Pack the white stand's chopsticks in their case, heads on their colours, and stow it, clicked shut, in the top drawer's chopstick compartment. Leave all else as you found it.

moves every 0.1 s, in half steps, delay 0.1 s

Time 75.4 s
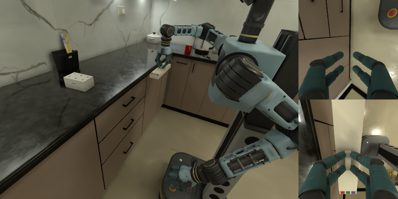C533 R534582485500600500591500459007t519488629i519512630m481511630r481487630e605526513 L542665336442577527570564468020t519518631i519482631m481482631r481518631e630571329

hold
hold
hold
Rr500533479
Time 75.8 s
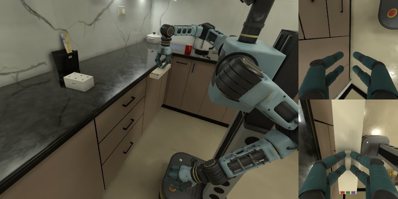C533 R534582485500600500591500459007t519488629i519512630m481511630r481487630e605526513 L542665336442577527570564468020t519518631i519482631m481482631r481518631e630571329

hold
hold
R510494512 L483502514506502501500
R520490528 L463506531511504502500
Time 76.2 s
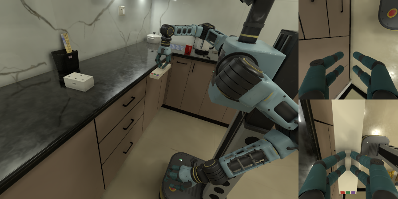C533 R534582485500600500591500459007t519488629i519512630m481511630r481487630e605526513 L542665336442577527570564468020t519518631i519482631m481482631r481518631e630571329

R531484549 L433510559517506504500
R539482561 L411512580523508502500e448576512
R538482559 L396510604526510500500e434586511
R531484549 L391506619528512496500e422588507
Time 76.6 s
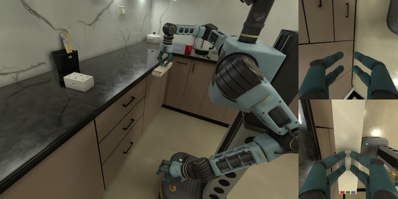C533 R538580493500600499591500459007t519488629i519512630m481511630r481487630e610527514 L532666346442573536568568472020t519518631i519482631m481482631r481518631e625578329

R521490529 L395500633527512490500e415584512
L402494643525512484500e410578519
R504496502 L413486650519508478500e410570538
L423478655514506474500e409562544
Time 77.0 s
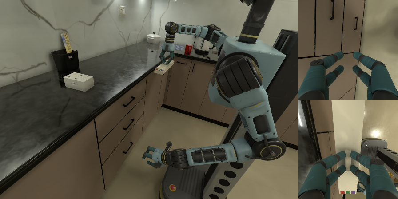C533 R542579498500600499591500459007t519488629i519512630m481511630r481487630e616528515 L515667368449570551570567478020t519518631i519482631m481482631r481518631e612592331

L436468660508504471500e411552554
L444460661502500473500e408544554
L452448663495496477500e408536554
L457438660489490483500e406530550
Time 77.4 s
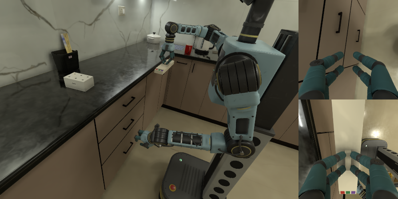C533 R542579498500600500591500459007t519488629i519512630m481511630r481487630e616528515 L505662394461574555579557479020t519518631i519482631m481482631r481518631e598601339

L464426656484486494500e408524549
L471414651483484504500e405516549
L479404646482484516500e405510549
L486396642482486528500e401502546
